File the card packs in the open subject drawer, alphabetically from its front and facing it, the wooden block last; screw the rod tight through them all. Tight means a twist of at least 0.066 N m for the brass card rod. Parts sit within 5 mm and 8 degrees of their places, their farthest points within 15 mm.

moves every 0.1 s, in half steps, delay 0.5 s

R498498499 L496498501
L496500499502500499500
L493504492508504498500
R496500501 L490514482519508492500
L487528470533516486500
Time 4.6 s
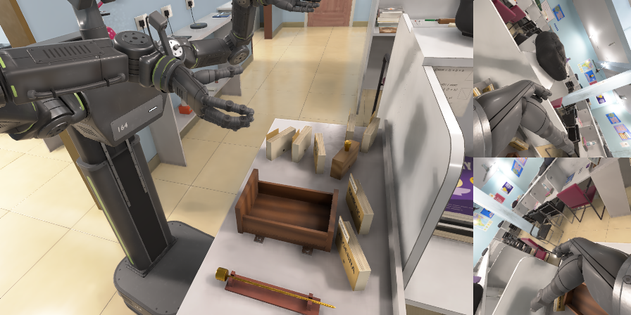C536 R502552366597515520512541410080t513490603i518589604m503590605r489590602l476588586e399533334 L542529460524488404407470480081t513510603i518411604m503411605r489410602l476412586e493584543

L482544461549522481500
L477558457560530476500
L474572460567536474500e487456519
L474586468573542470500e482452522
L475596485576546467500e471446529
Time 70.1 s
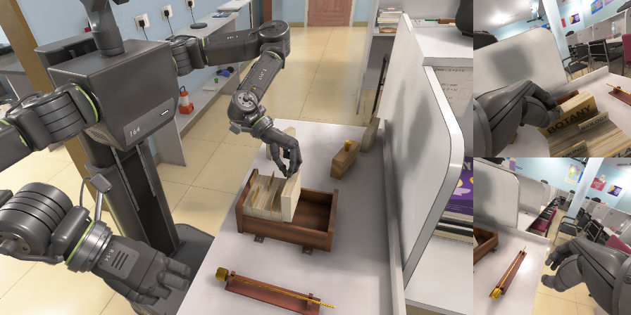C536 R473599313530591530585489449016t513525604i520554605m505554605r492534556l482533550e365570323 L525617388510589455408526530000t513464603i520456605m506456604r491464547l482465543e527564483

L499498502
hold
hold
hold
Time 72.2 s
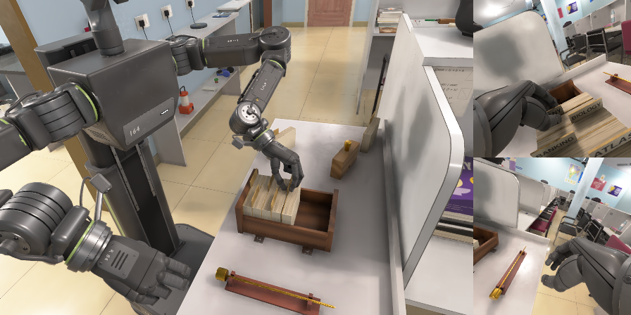C536 R473599313530591530585489449016t513525604i520554605m505554605r492534556l482533550e365569323 L525626386506592461407520531010t513471604i520449606m506449605r492466548l482466544e527567478

L498424544499510502500r500500502l501500501e493452562
L499444580499518504500l501500501
L500474615500524506500r500500502l500500501
L500492634498526507500r500500501l500500502
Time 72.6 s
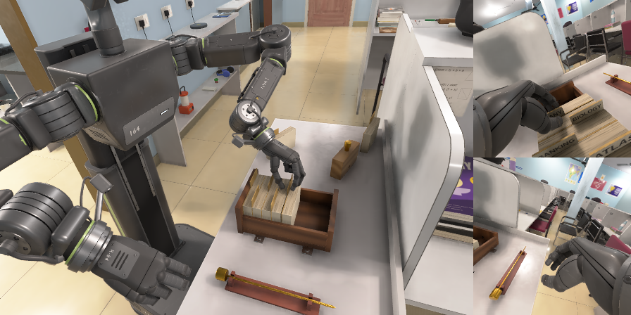C536 R473599313529591530585489449016t513525604i520554605m505554605r492534556l482533550e365569323 L525624386506592461407520531016t513475604i520447606m506447605r492466552l482467547e526565478

L500504640498528507500
L498508640498530509500e427526676
L495508639500530508500e408530669
L495508639500530508500e391542655
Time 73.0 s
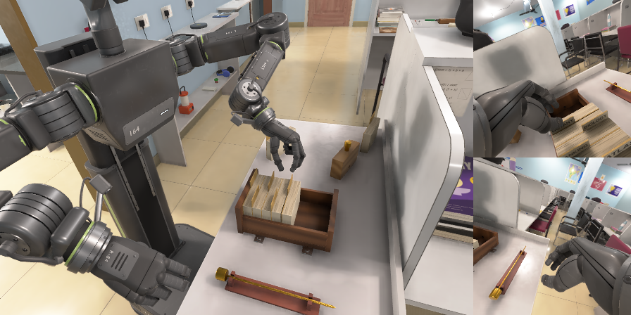C536 R473600313530591530585489449016t513525604i520554605m505554605r492534556l482533550e365569323 L525613390504592460408519534017t512476605i520447606m505447605r492466554l482467548e526558488

L495508639498530509500
L497508638498530507500
L497510632496528507500
L497514624498526507500
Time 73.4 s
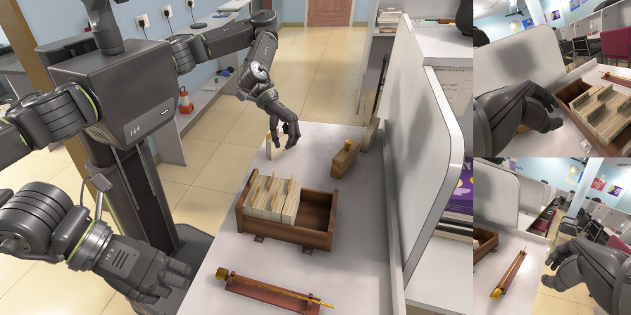C536 R473599313530591530585489449016t513525604i520554605m505554605r492534556l482533550e365569323 L525612412495591460414516548017t512476605i520447606m505447605r492466555l482467550e518561518

L497524597497522505500e411550545
L497536561
L498534530501508502500
hold
